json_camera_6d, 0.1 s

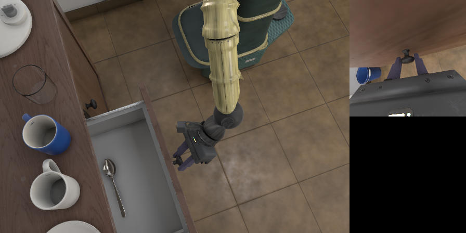R 16 131 888, -54 62 58, -32 -78 54, 34. Camera 970, -1 -29 -96
{"arm": {"position": [0.016, 0.131, 0.888], "rotation": [-0.781, -0.105, -0.615, -0.318, -0.781, 0.537], "gripper": 0.034}}

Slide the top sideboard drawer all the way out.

{"arm": {"position": [0.067, 0.113, 0.892], "rotation": [-0.788, -0.098, -0.608, -0.316, -0.782, 0.537], "gripper": 0.000}}
